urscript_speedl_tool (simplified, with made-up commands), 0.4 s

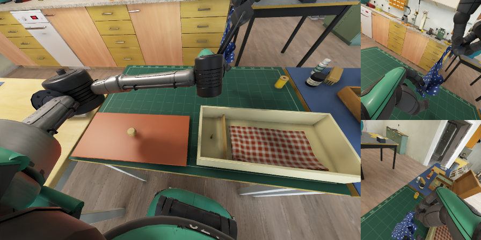R 147 105 407, 7 95 30, 99 -11 10, 0, tips 16 40 125, 25 49 125, 6 43 123, -10 43 56, -22 42 51. L 123 239 377, 68 55 48, 58 0 -82, 33, tips 15 -23 125, 24 -70 125, 6 -70 125, -10 -40 66, -21 -39 59. Base. Camera 422, -6 83 56, 100 7 0

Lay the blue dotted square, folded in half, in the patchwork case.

right: speedl(in_tool([0.000, 0.000, 0.000, 0.00, 0.00, 0.00]), a=5)
right: rq_move(255)
right: set_thumb([0.000, 0.000, 0.000])
right: set_index([0.000, 0.000, 0.000])
right: set_middle([0.000, 0.000, 0.000])
right: set_ring([0.000, 0.000, 0.000])
right: set_little([0.000, 0.000, 0.000])
left: speedl(in_tool([0.014, -0.019, 0.022, 0.00, 0.00, 0.00]), a=5)
left: rq_move(168)
left: set_thumb([0.000, 0.000, 0.000])
left: set_index([0.000, 0.000, 0.000])
left: set_middle([0.000, 0.000, 0.000])
left: set_ring([0.000, 0.000, 0.000])
left: set_little([0.000, 0.000, 0.000])
set_base([0.000, 0.000, 0.000])
